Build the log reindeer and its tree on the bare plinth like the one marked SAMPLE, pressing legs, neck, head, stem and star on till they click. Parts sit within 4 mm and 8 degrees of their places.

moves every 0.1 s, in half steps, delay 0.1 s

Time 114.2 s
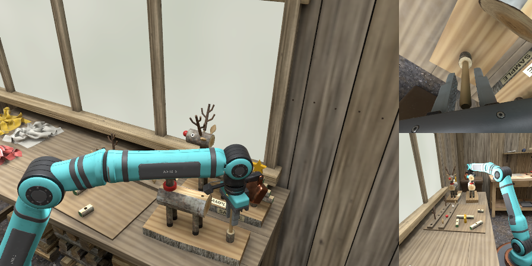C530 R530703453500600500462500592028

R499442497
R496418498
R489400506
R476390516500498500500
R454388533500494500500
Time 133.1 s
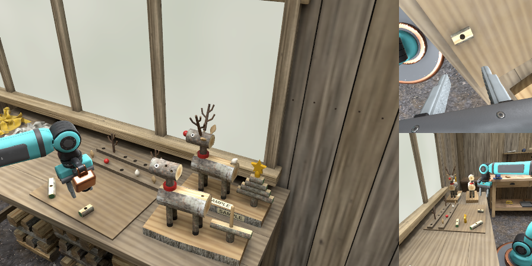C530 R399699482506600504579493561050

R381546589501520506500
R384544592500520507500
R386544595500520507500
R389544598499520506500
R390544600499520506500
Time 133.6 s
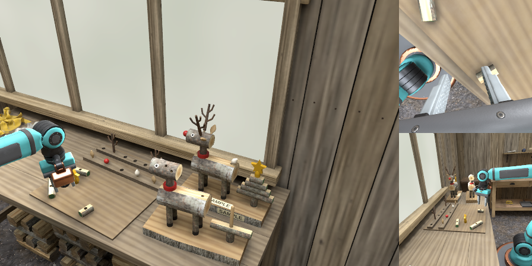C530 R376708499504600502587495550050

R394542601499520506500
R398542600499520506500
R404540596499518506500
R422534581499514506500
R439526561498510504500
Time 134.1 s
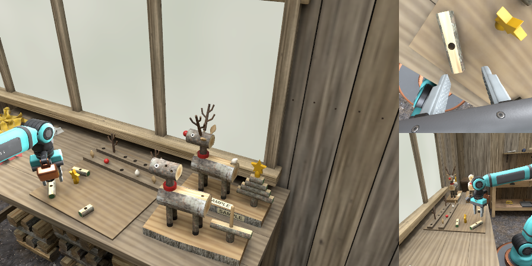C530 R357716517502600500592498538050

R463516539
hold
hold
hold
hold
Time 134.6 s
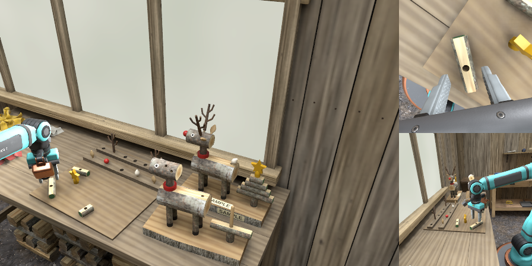C530 R351719524501600500594500535050

hold
hold
hold
R501498498
R503498499
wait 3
R499498497
hold
R499502497
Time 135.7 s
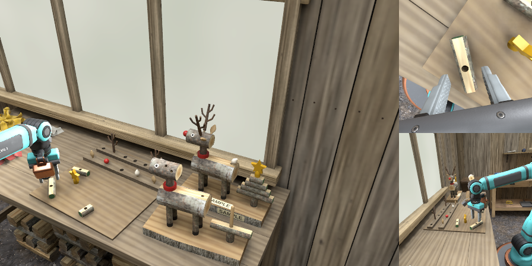C530 R352719524500600500594500535050

R499514497
R499528497
R499544497
R499552497
R499550497
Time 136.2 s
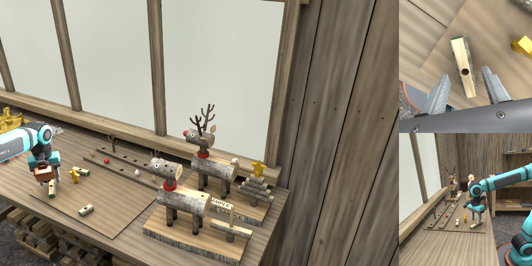C530 R352724524500600500594500535050

R499542497
R499526497
R499514497
hold
hold
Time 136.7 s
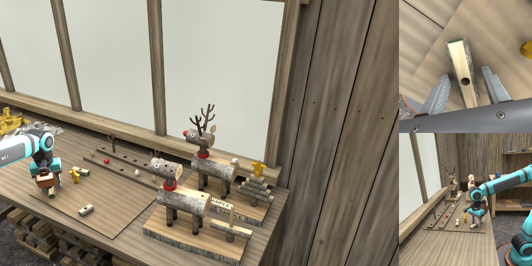C530 R352730524500600500594500535050

hold
R501498498500500500475
hold
hold
R498498499
hold
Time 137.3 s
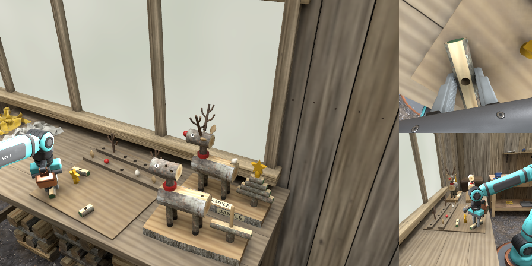C530 R352731524500600500594500535029

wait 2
R512484492
R526470482502498501500
R552452464503494499500
R576442445503490499500
R597434430501486496500
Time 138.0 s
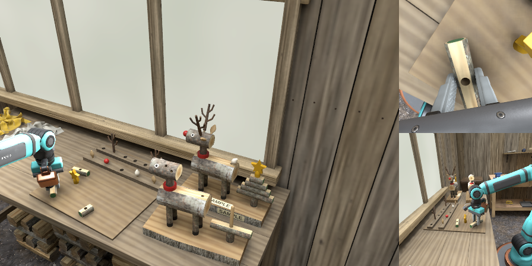C530 R355727522500600500593500536029

R609430421501484496500
R613428417502484496500
R615428414502484496500
R616428414502484496500
R618430411500482496500
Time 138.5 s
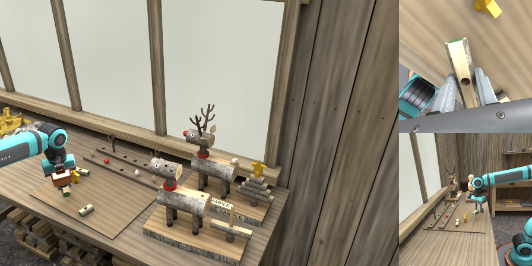C530 R377714507501600503589498546029

R619430411500482496500
R620432411500482496500
R620434411500482496500
R621436413500482496500
R622436413499482497500
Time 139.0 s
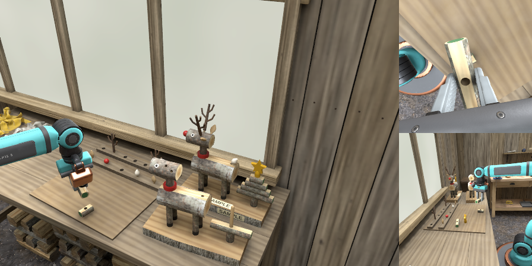C530 R399701490502600504583496556029

R625438414499480497500
R628440415500480497500
R627442416498480496500
R631444418498480496500
R631446420498480496500
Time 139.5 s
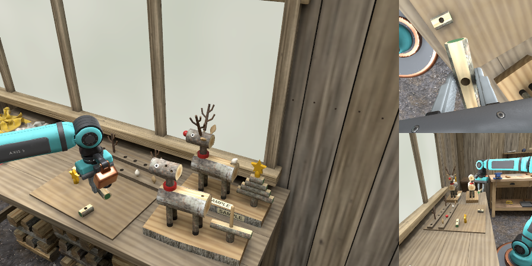C530 R420691476502600505576495565029

R635450422499480499500
R638454427499480499500
R642458432499480499500
R643460436499480499500
R645464440497480500500
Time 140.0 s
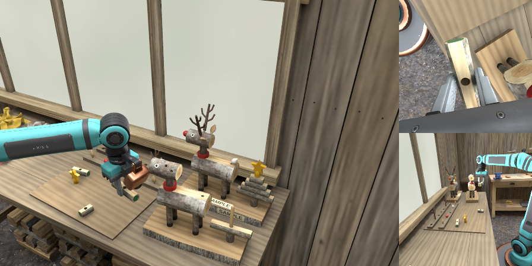C530 R449681461503600505566495575029

R648468445497480500500
R650474454497480500500
R651478461497480500500
R653484469497480500500
R653488473497482499500
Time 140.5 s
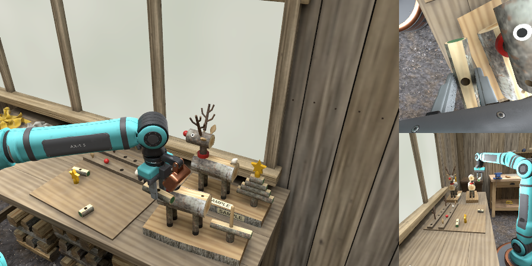C530 R475676453502600504556496583029

R655494482497482499500
R655500490497484499500
R656508498496484500500
R654516507496484502500
R645524515496486502500
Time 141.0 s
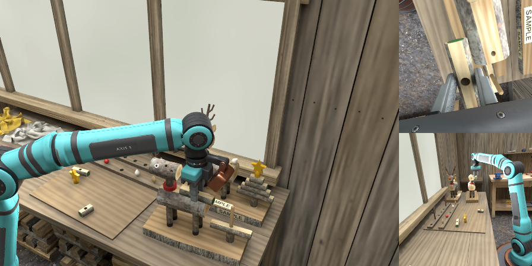C530 R505675449501600502546498589029

R632532520498488501500
R599538518498492501500
R566538514
R532528508
R512514503
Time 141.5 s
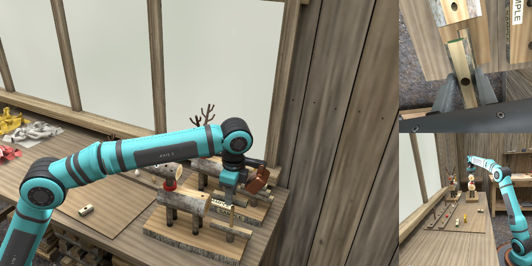C530 R529681452499600500539500592029

hold
hold
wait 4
R496496500
R494496500
hold
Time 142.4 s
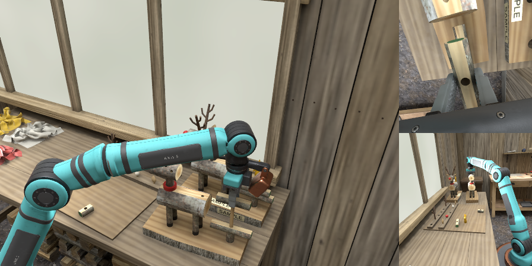C530 R531684453500600500539500592029

hold
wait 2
R497498499
R497502499500498500500
R497506499
R497510499
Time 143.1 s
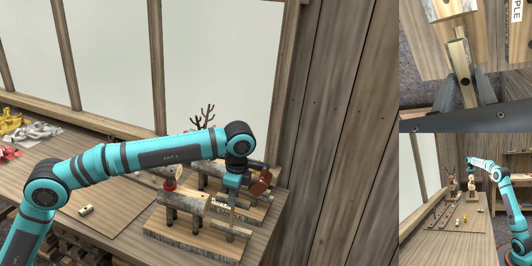C530 R530684453500600500539500592029

R497510499
R497510499
R497510499
R497512499
R497510499
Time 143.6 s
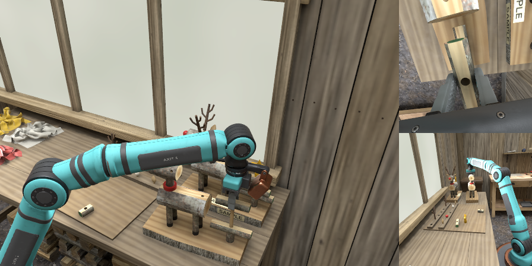C530 R530686453500600500538500592029

hold
hold
hold
hold
R497514499
R497534499
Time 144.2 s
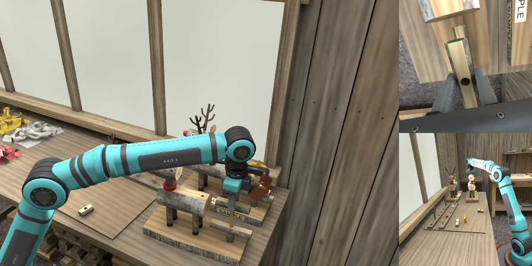C530 R530688453500600500538500592029

R497560499
R497576499
R497580499
R497576499
R497562499
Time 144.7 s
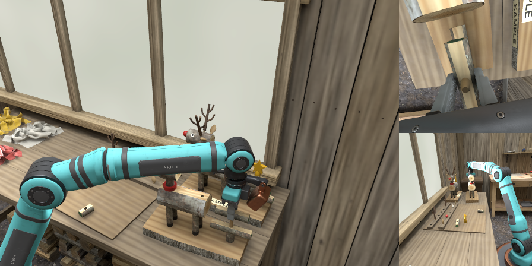C530 R530699453499600500538500592029

R497546499
R497526499
hold
hold
hold
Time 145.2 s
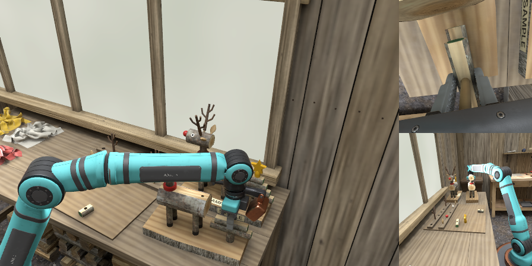C530 R530708453499600500538500592029

hold
R497496499500500500517
hold
hold
hold
R496498502
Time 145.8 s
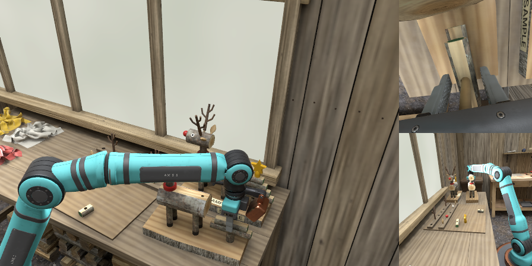C530 R530708453499600500538500592046

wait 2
R497496499
R497494499
R497480499
R497460499
R496430500
R496402502
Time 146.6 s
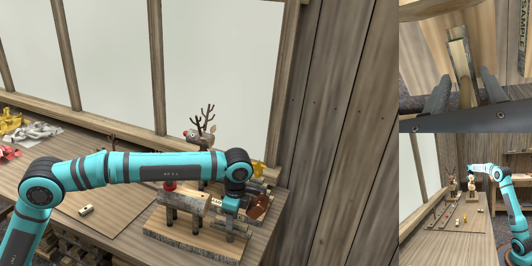C530 R530705453499600500538500592046

R490376506
R483362511499500498504
R470356521
R457358533
R441366546
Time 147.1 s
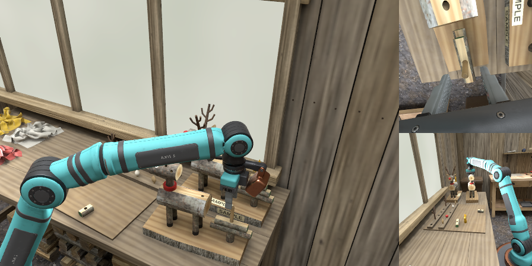C530 R528682455500600500538500592046

R427378558
R414394568
R402410577
R392430584
R385448589
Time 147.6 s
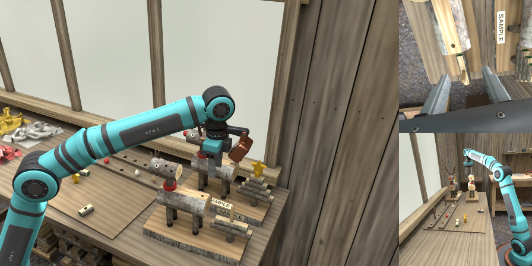C530 R512660468500600499538501592050

R380464591
R379476594502498499500
R378488593
R376498594
R375508592499500498500
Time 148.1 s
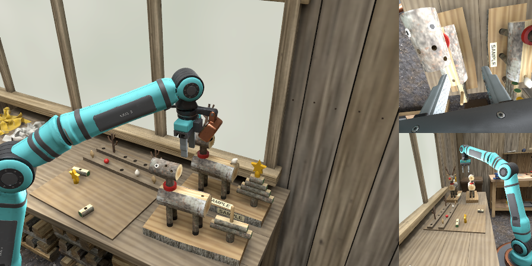C530 R492656484501600500538500593050

R375516591
R376524589
R378530588
R378536586502498499500
R379542586
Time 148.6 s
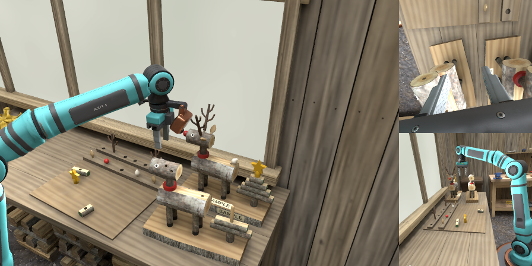C530 R469660502501600499538501593050

R379546584
R379550581
R379556580
R380558578
R379562576
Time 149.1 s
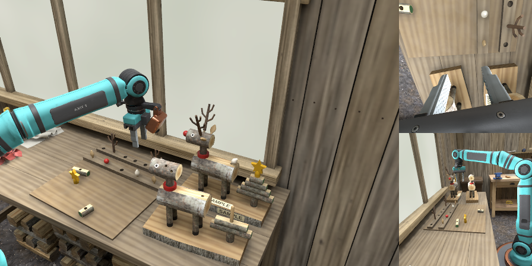C530 R446670518502600499537500593050

R381566573
R382570571
R383572568
R383574564
R382576562501498502500
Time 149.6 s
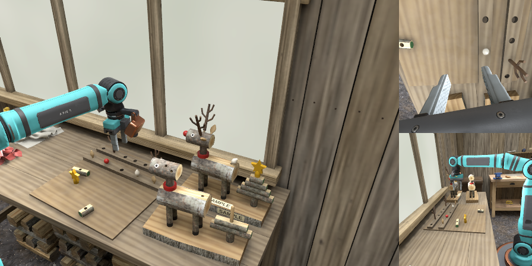C530 R424683532502600499537500593050

R383580557
R382582555
R382584550
R381584548
R380586544
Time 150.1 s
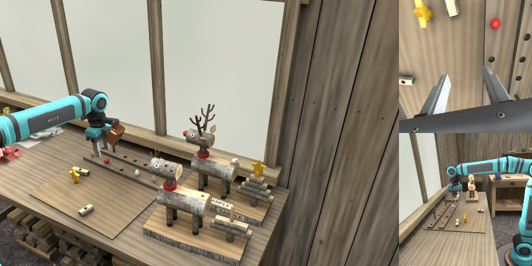C530 R402699543502600499536500593050

R381584542
R383580536501498504500
R390574532
R407560525
R427546517
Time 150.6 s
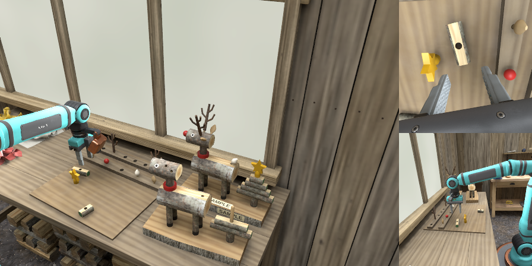C530 R380715551501600499535501594050

R454526509
hold
hold
R497500499
hold
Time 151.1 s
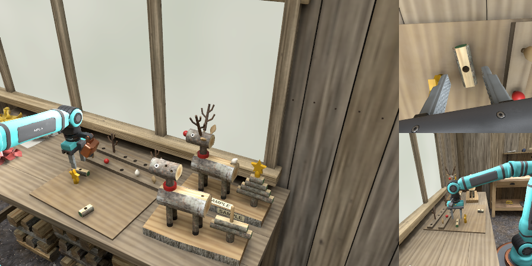C530 R372720552500600500535500594050

hold
hold
hold
R501500497
R503500497
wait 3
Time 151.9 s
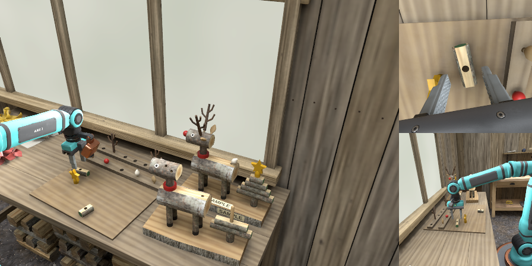C530 R373720552500600500535500594050

hold
R499512498
R499526498
R499544498
R499552498
R499550498
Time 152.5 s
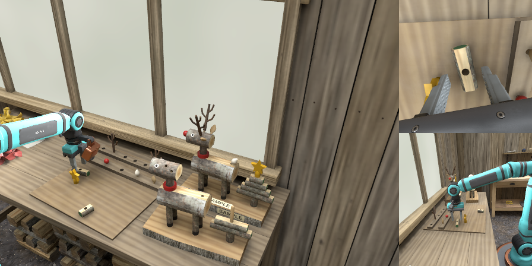C530 R373724552500600499535501594050

R499542498
R499526498
hold
hold
hold
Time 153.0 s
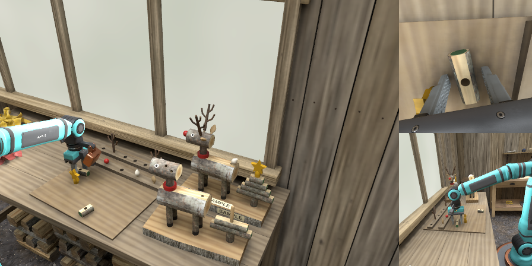C530 R373731552500600500535500594050

R499498498502500499475
hold
hold
hold
hold
R499498498500500500496
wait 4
R511482494
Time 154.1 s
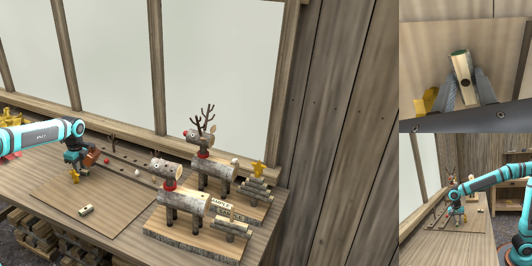C530 R373731552500600500535500594029

R526466488
R552444478
R577430467501500502500
R597418457
R608412451501502502500
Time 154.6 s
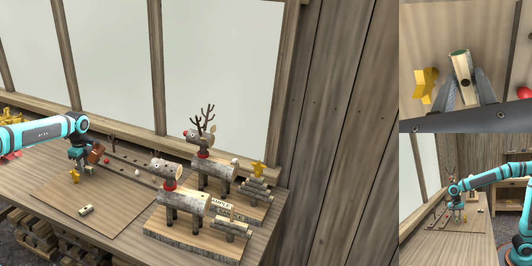C530 R381723549500600500535500594029

R614408446
R616408446
R617408442
R616410440
R617410438500500500500
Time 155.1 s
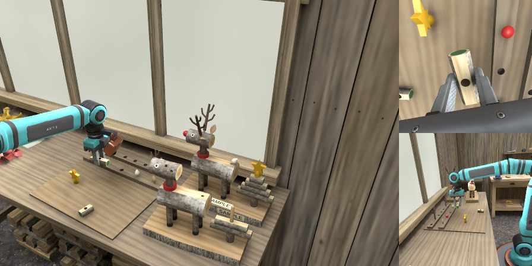C530 R402706540499600501536500593029

R617412438
R617414438500502500500
R617416436
R618418433
R617418431
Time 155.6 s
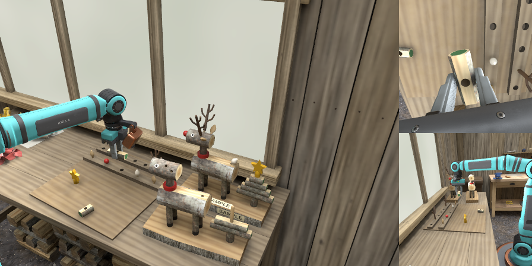C530 R425690528498600502537499593029

R618420430
R618422430
R620424427498502501500
R619428425
R618432423
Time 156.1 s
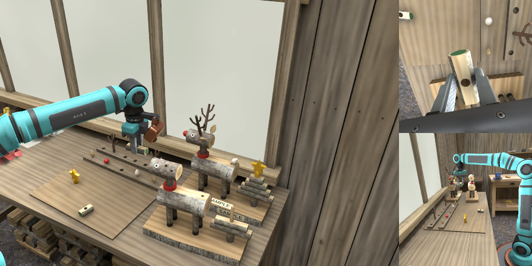C530 R447675515498600501537500593029

R619434420
R618438418
R620442417
R621448414
R620452413
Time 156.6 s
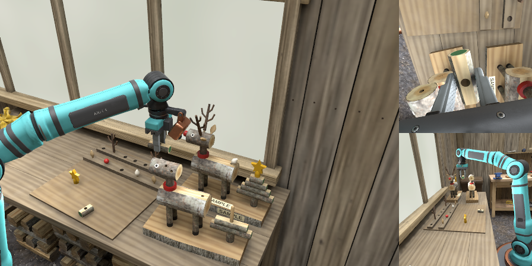C530 R473663498497600501538500593029

R619458411
R620466408499502498500
R620474406
R621484404
R619494401499500498500
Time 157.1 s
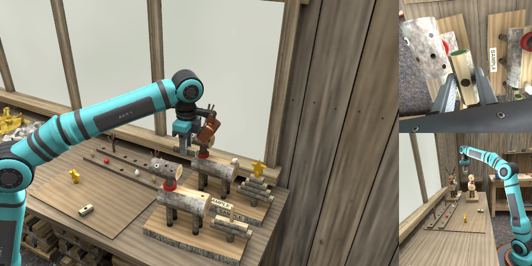C530 R494657483498600501538500592029

R619506401498500496500
R615524401
R612540404
R603562410
R593582416499500498500
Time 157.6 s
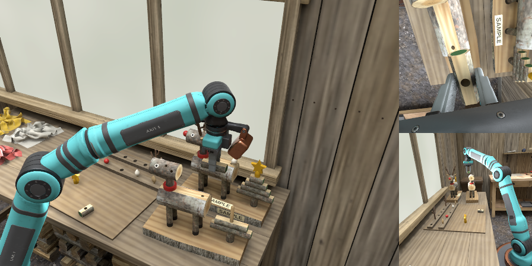C530 R517660464499600501538500592029

R574600433
R553608450
R532598467
R515578483
R505550491
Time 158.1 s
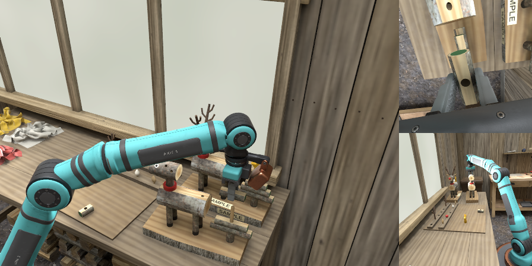C530 R530679453499600501538500592029

R498524496499500498500
hold
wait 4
R496496502
R494494502
hold
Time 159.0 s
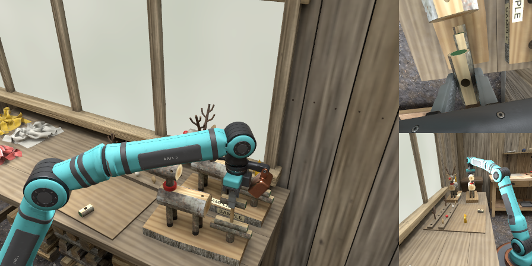C530 R530684453500600500538500592029

hold
hold
hold
R497500499
R497504499
R497508499
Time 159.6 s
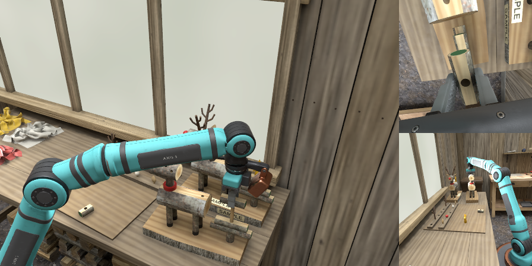C530 R530684453500600500538500592029

R497510499
R497510499
R497510499
R497510499
R497512499
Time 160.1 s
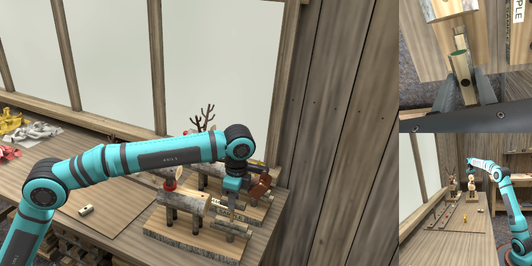C530 R530687453500600500538500592029

hold
R497504499
hold
hold
hold
R496510500
